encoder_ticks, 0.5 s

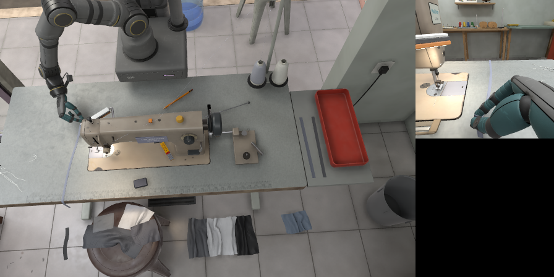R joints 60 47 -11 112 82 66 -97, 336 -254 803, 29 64 -71, 92 -40 2, 0, tips 13 31 104, 14 44 106, 6 37 57. Torso joints 521. Base. Camera 990 253 1942, -43 0 -91, 6 100 -2
2730,2581,1918,3317,2986,2796,940,0,13,31,104,14,44,106,6,37,57,521,0,0,2048

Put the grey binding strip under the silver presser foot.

2709,2503,1911,3314,2928,2828,1013,0,13,35,103,15,39,104,6,36,58,521,0,0,2048
